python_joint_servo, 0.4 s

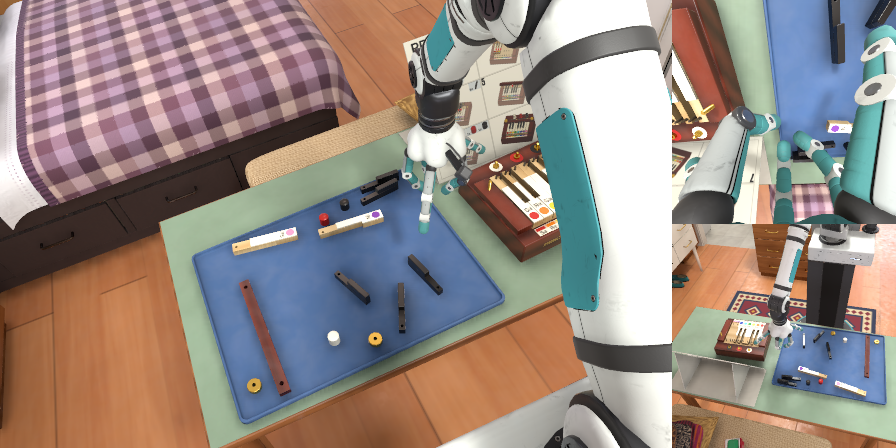R joints 13 48 91 -1 41 -46, 627 -134 113, 0 -1 -100, 84 55 -1, 24, tips 0 -20 145, 111 -36 131, 12 16 145, -12 17 146, -111 -36 131. Torso joints 765. Base. Camera 46 195 826, 63 -14 -77, -36 -92 -13
arm.servo_j([0.230, 0.830, 1.594, -0.011, 0.719, -0.801])
arm.gripper.move(0.024)
arm.move_thumb(0.000, -0.020, 0.145)
arm.move_index(0.111, -0.036, 0.131)
arm.move_middle(0.012, 0.016, 0.145)
arm.move_ring(-0.012, 0.017, 0.146)
arm.move_little(-0.111, -0.036, 0.131)
torso.move(0.765)
base.move(0.000, 0.000, 0.000)

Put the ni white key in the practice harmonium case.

arm.servo_j([0.062, 0.928, 1.464, -0.002, 0.748, -0.204])
arm.gripper.move(0.023)
arm.move_thumb(0.000, -0.021, 0.146)
arm.move_index(0.113, -0.036, 0.129)
arm.move_middle(0.013, 0.017, 0.147)
arm.move_ring(-0.013, 0.018, 0.147)
arm.move_little(-0.112, -0.036, 0.129)
